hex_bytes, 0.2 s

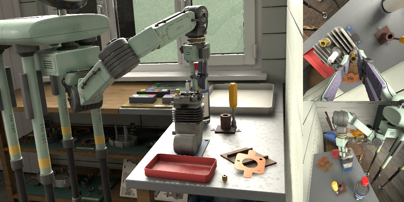R 148 301 1299, 0 100 0, 82 0 57, 20. Base. Camera 536, -2 26 97, 100 8 0

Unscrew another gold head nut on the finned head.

8077EC8057FF800CE7D60800800800
